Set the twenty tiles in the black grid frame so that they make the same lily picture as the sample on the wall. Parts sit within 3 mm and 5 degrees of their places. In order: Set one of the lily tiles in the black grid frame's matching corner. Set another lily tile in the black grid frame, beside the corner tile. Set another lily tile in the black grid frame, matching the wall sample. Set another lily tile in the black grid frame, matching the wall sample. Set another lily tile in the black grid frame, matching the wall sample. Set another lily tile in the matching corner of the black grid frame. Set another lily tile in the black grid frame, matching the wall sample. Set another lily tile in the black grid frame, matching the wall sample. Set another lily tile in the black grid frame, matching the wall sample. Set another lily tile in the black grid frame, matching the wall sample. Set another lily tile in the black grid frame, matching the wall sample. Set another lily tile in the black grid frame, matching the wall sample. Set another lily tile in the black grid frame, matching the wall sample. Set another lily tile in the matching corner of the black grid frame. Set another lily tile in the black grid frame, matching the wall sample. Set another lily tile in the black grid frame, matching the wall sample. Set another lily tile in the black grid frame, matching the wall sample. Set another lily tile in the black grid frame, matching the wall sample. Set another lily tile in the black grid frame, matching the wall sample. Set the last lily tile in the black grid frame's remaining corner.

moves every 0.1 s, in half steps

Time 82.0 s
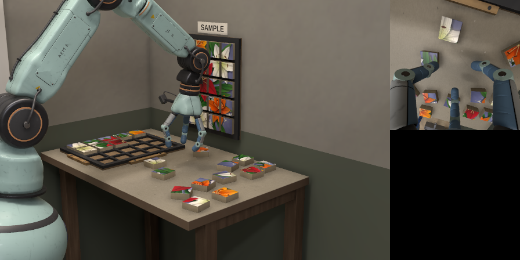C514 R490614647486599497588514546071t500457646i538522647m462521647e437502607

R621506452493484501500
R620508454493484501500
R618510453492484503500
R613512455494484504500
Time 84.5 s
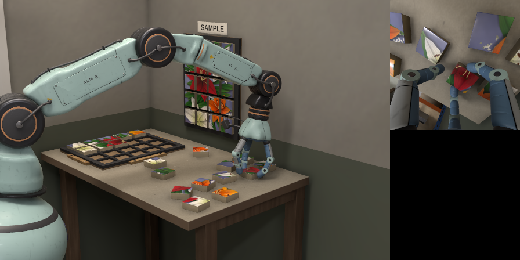C514 R534629630482597486576522560052t500468646i531516647m469516647e469538607

hold
hold
R500492500
R498482504
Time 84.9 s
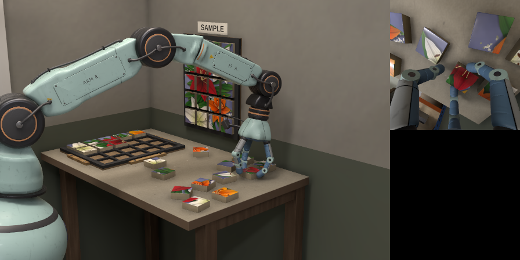C514 R534628630482597486576523560051t500469646i531515646m469515646e469538607

R488460512500494500500
R472442527502486501500
R440448554504472502500
R414468577507460503500
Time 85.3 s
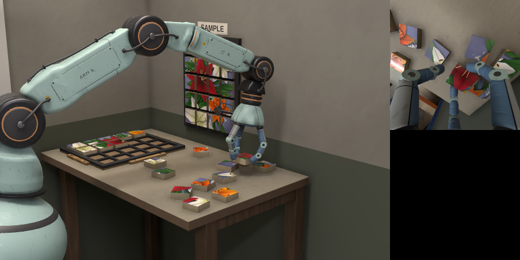C514 R527618636484598486569522569051t500469646i531515646m469515646e463529609

R401478591507452503500
R400484595506448505500
R397488596508446506500
R400492593508446506500
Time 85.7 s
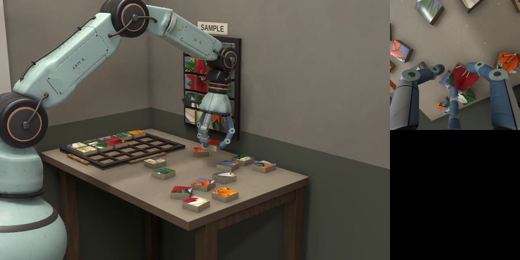C514 R505615657486598485537519591051t500469646i531515646m469515646e450519617

R398494594508444506500
R398496594506444505500
R400498593506446505500
R400500593506446507500
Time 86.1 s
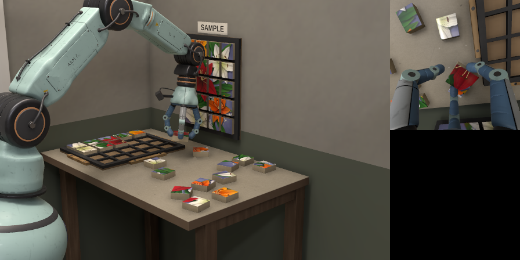C514 R482614677490598485495515599051t500469646i531515646m469515646e439516625

R398502594506446507500
R398506594506446507500
R400508595506446505500
R403512592506448505500
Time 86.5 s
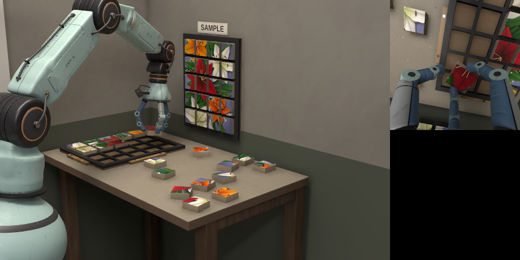C514 R460615698492598484454511588051t500469646i531515646m469515646e430519636

R417516576504456506500
R435520561505466504500
R461518537503480503500
R484512515502492501500
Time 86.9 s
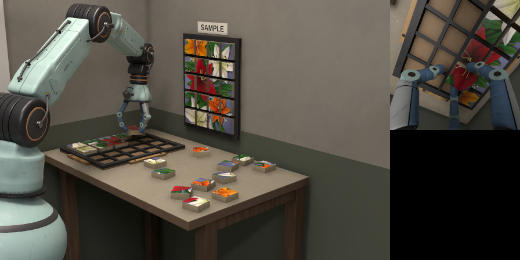C514 R445618711493598484433508574051t500469646i531515646m469515646e424526644

R497508503
hold
hold
hold
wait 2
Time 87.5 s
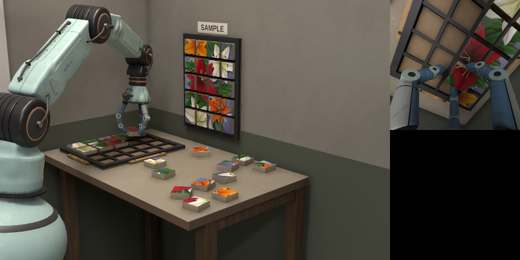C514 R445619712494599485432507573051t500469646i531515646m469515646e424526644

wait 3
R500502500
R499510502501500503500
R498520504503502503500
R499524502
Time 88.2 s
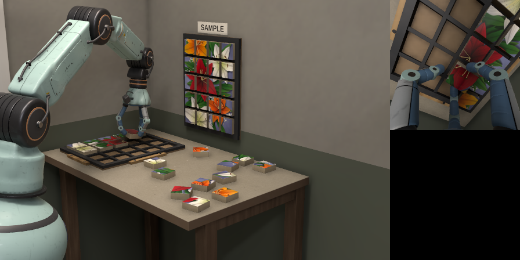C514 R445622712492599486433505574051t500469646i531515646m469515646e424527645

R500522500
R500516500
R500510500
R505506498
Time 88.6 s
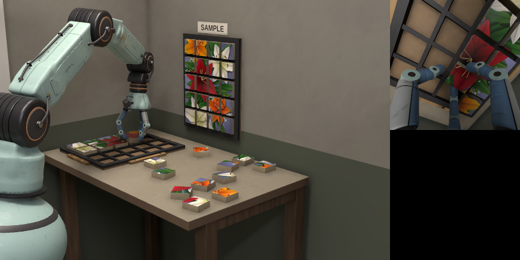C514 R445626712492599486433505574051t500469646i531515646m469515646e424528645

R509504500
R506502501495500498500
R501502503492500494500
R501502503494500493500t500498500i496500499m503500499
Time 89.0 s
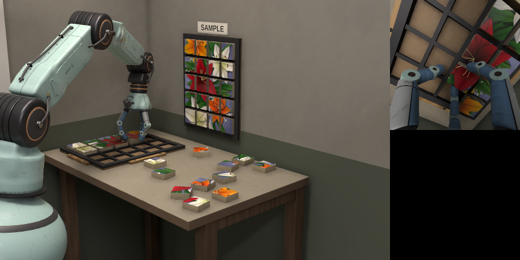C514 R446626712495598482433510573051t500469646i532516646m470516646e424530647

R502502501t500493501i501503500m498503500
Rt500490501i503504500m494505500
Ri503504501m493505501
Ri503504500m495503500
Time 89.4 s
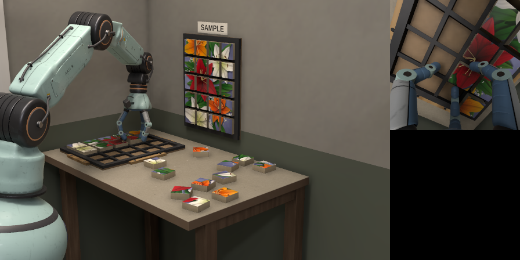C514 R446626712496598482433510573064t500459647i535520647m466520646e424531647

Ri502502500m495502500
Ri501500500m497501500
Rm499500500
hold
Rm501500500
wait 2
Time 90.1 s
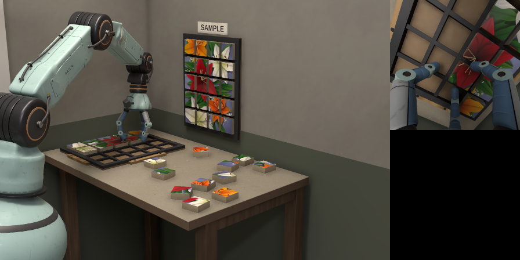C514 R446626712496598482433510573068t500459647i537521647m463521646e424531647

R500492500
R501482498t500498500i501501500m499501500
R514464489500506500500
R536450475501514498500
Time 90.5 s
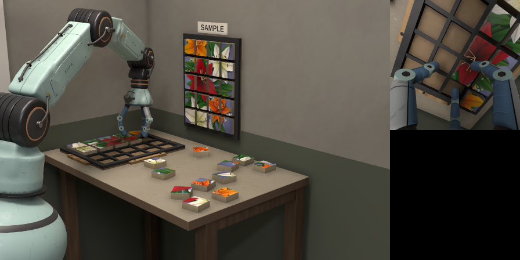C514 R448620711495598482435511576070t500457647i537522647m463522646e424528646

R568456452502528495500
R593472430501542492500
R609482420502550490500
R611488421504550491500
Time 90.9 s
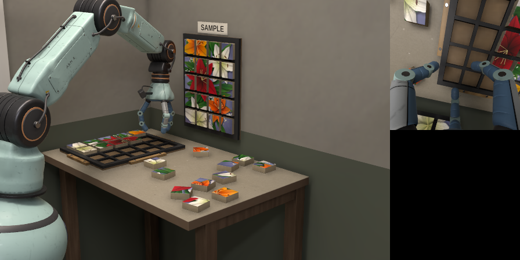C514 R469615696496599486463511592070t500457647i537522647m463522646e431520635

R608494422504550491500
R612496419502554490500
R612496419503554493500
R611500421503552493500
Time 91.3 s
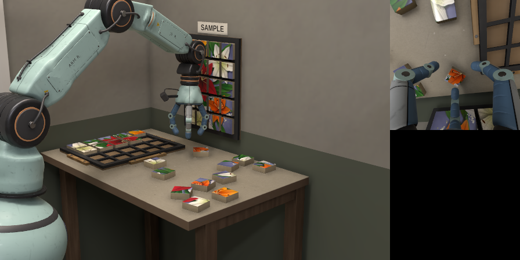C514 R494614679497600491503509600070t500457647i537522647m463522646e441517625

R609502420503552493500
R612504419503554493500
R611504421505554494500
R611508421505554494500
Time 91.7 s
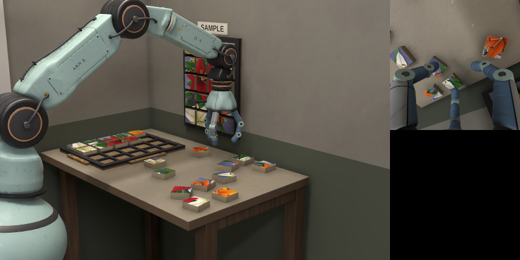C514 R518615661498600496543505590070t500457647i537522647m463522646e452520617

R609512420504552495500
R605516425504550495500
R592520434504542495500
R572522447503532497500
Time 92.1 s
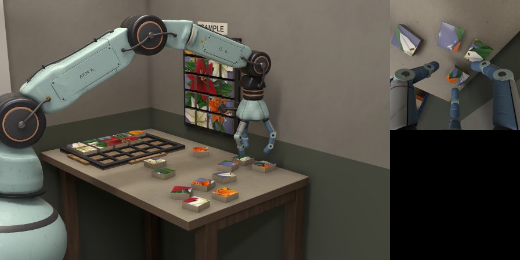C514 R540618646499600499572501570070t500457647i537522647m463522646e464530610

R542518471501520498500
R518514489501508498500
R503508497501502498500
hold
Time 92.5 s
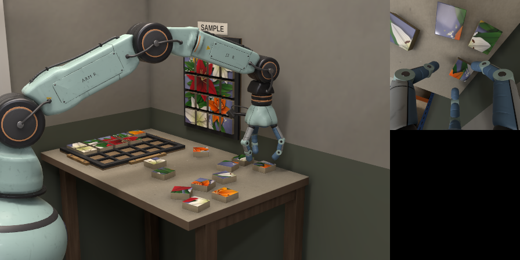C514 R544621643500600500576500565070t500457647i537522647m463522646e467535608

R500498500
hold
hold
hold
R502518501500498500500
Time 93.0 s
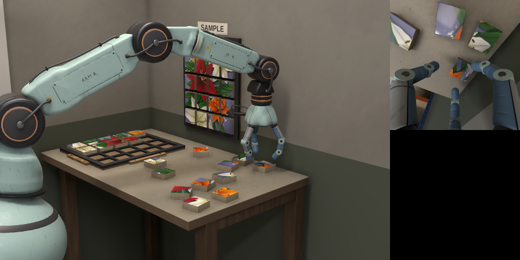C514 R544621643500600500576500565070t500457647i537522647m463522646e467535608

R504534502500496500500
R504538502
R502530501t500506500i495497500m505497500
R500520500t500512500i490494500m510494500
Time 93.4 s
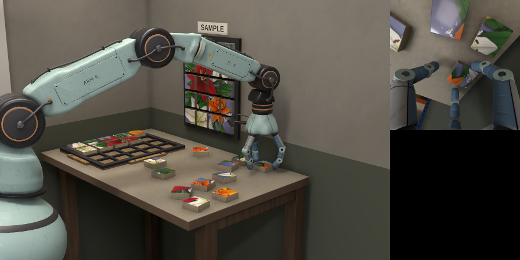C514 R544628643500600500575500567069t500458647i537522647m463522646e469539609

R498512499t500512500i490494500m510494500
Rt500503499i496498499m504498499
R500504500t500502499i494497498m506497498
Rt500501499
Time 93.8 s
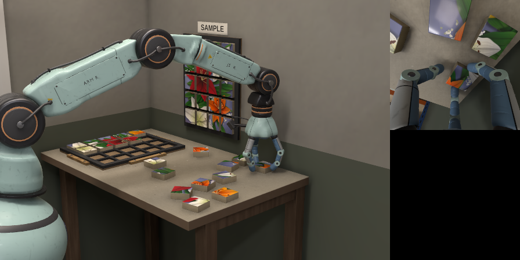C514 R544629643500600500575500567054t500467646i531517646m469517646e469539609

hold
R500500500i494498499
Rm506498499
hold
R500498500
R500492500
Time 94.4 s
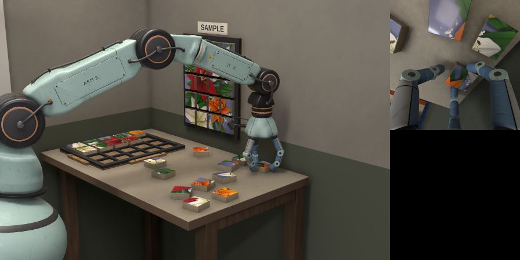C514 R544629643500600500575500567051t500469646i531516646m469516646e469539609

R495476502500498500500
R483454503500494500500
R461446509499488502500
R426456517500478504500
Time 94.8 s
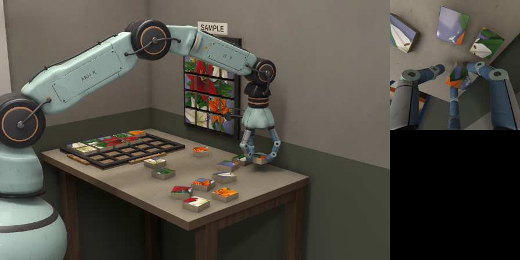C514 R540621644500600500571500570051t500469646i531516646m469516646e465532609

R399472524502468505500
R382480528502462505500
R375484529501458507500
R375488529500458509500
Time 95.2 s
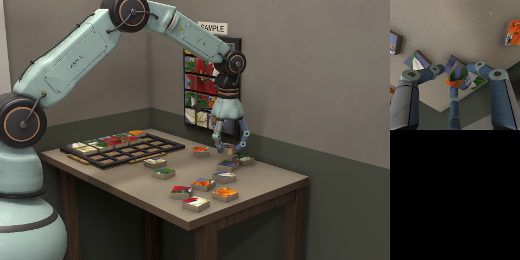C514 R516616650496600501550501587051t500469646i531516646m469516646e451514610

R372492530502456510500
R374494530505454509500
R374496530505454509500
R370496529505452509500
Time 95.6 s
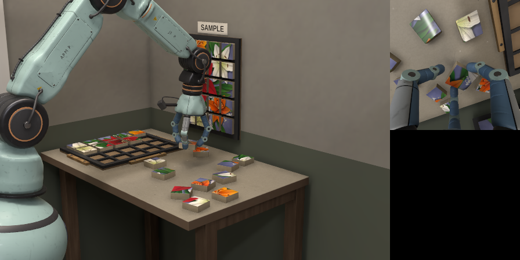C514 R487615656491600501517501598051t500469646i531516646m469516646e437503610

R374498530506452507500
R374500530507452508500
R375502529507452510500
R374504530507450508500
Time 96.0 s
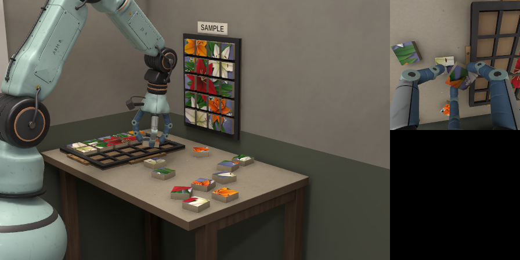C514 R459615662486599501481496598051t500469646i531516646m469516646e426497609

R374508530509448509500
R375510529509448509500
R386514529510454507500
R403516524508462506500
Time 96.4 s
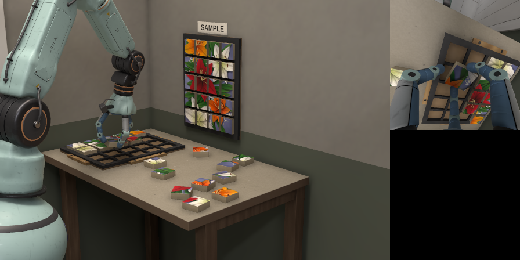C514 R435616667481598501449490586051t500469646i531516646m469516646e418495610

R428518518506472505500
R459516512505484504500
R485512504503494503500
hold
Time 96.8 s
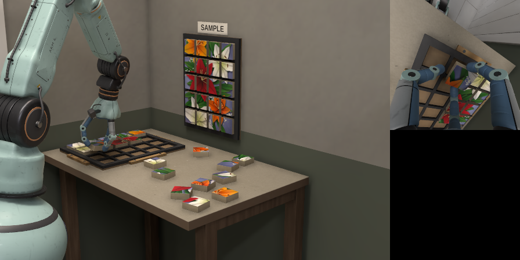C514 R421620670478598501435485575051t500469646i531516646m469516646e416495613

hold
hold
hold
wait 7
R499502502
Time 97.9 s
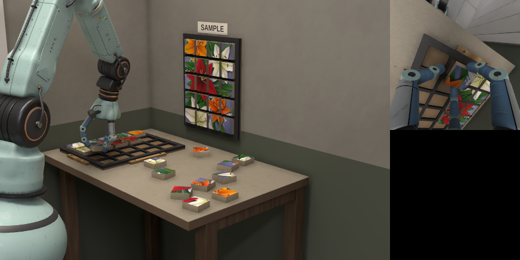C514 R421620670478598501435484575051t500469646i531516646m469516646e416495613

R498510504
R498518504499498502500
R499522502
R500520500
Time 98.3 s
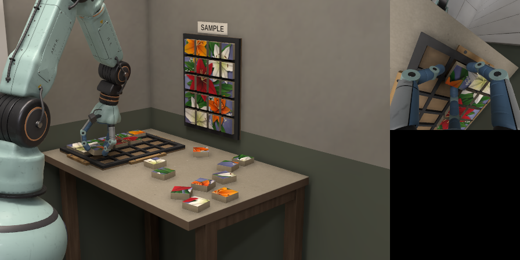C514 R421624671477597501435484574051t500469646i531516646m469516646e417497616

R500514500
R500508500
R504506500
R509506500
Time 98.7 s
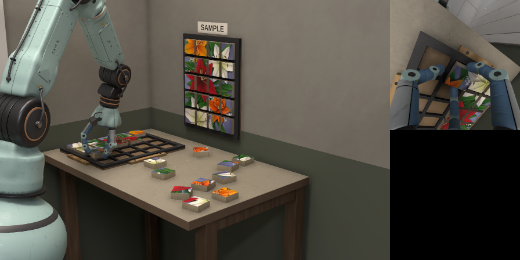C514 R421626671477597501435484574051t500469646i531516646m469516646e418498617

R504506500499500488500
R498506499499500478500
R496504500499500482500t500497500i495499499m502500500
Rt500493501i500502500m497503501
